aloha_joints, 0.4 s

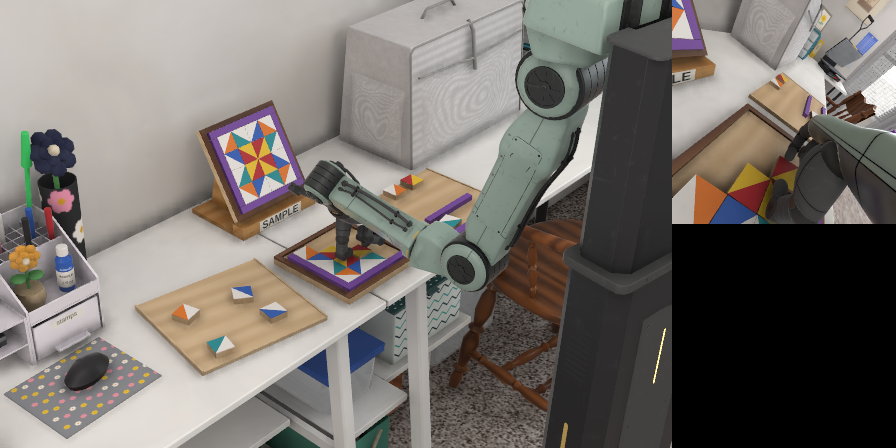R joints -14 12 91 -38 -104 87, 565 -6 27, 0 0 -100, 14 -99 0, 20, tips 23 29 129, 23 82 131, 8 54 76, -13 52 68. Torso joints 624. Base. Camera -896 1241 1283, 66 -54 -53, -63 -78 1
[-0.245, 0.209, 1.584, -0.662, -1.809, 1.515, 0.17, 0.023, 0.029, 0.129, 0.023, 0.082, 0.131, 0.008, 0.054, 0.076, -0.013, 0.052, 0.068, 0.624, 0.000, 0.000, 0.000]

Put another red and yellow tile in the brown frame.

[-0.247, 0.209, 1.581, -0.663, -1.808, 1.516, 0.18, 0.023, 0.028, 0.129, 0.023, 0.084, 0.131, 0.008, 0.053, 0.077, -0.013, 0.052, 0.068, 0.624, 0.000, 0.000, 0.000]
